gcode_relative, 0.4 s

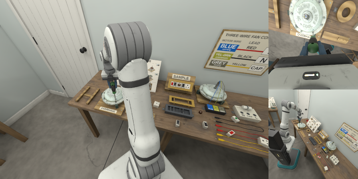R 536 -95 221, 0 -1 -100, -51 -86 1, 31. Base. Head -35 43. Camera -9 103 706, 60 -42 -68, -57 -82 0

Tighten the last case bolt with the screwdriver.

G91 G1 X-1.3 Y-1.2 Z-0.1 A0.4 B0.0 C-51.7 S21.7
